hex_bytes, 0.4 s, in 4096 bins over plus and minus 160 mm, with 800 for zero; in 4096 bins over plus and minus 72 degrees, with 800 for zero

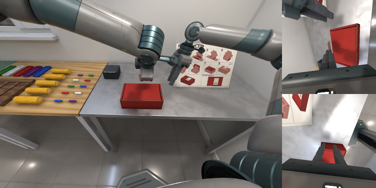R 179 354 473, -21 97 -8, -2 -9 -100, 35. L 25 285 439, 2 76 64, -2 64 -76, 0. Base. Camera 484, 0 70 71, 100 0 0

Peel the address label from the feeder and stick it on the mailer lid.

80B80B7F4800800800BA28078017ED800800800FF7800800800
